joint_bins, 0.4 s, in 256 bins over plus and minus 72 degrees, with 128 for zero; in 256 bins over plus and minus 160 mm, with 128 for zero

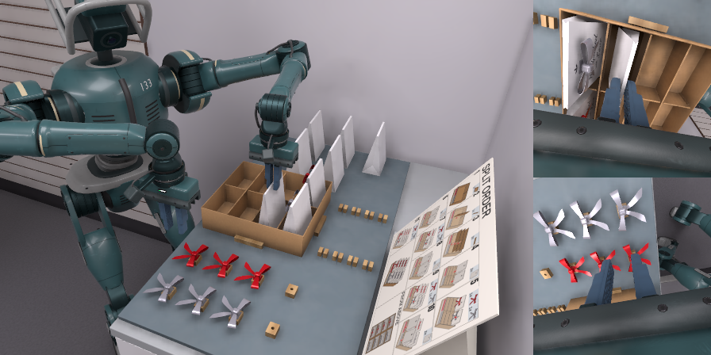R joints 112 21 -105 87 -69 84 -57, 478 -58 189, -1 1 -100, -87 -50 0, 24. L joints 113 48 -108 103 -76 86 -8, 455 224 168, 0 0 -100, -87 -49 0, 7. Torso joints 338. Base. Camera 1148 -334 778, -66 51 -55, 61 80 1

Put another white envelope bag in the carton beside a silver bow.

128 128 128 128 128 128 128 57 126 128 127 129 126 126 128 59 128 128 128 128
